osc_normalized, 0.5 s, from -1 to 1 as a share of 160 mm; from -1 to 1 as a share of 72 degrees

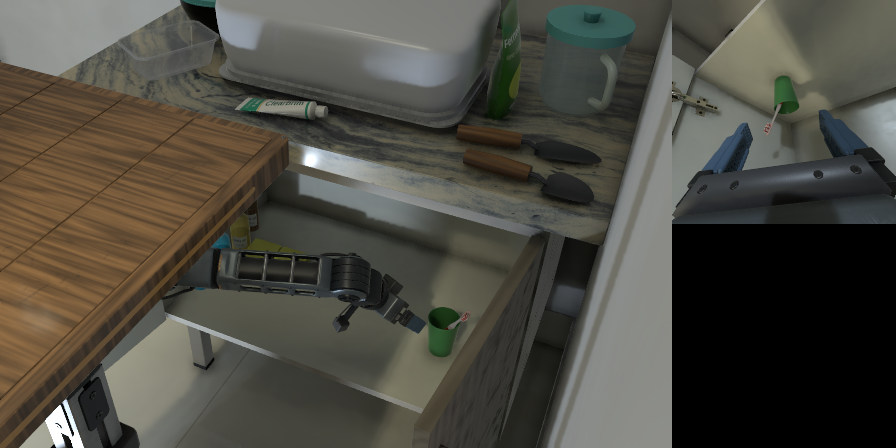R 851 -267 448, 57 -27 -78, 43 90 0, 93. Camera -148 -586 1495, 71 33 -62, 43 -90 0

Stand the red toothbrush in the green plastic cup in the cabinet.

done
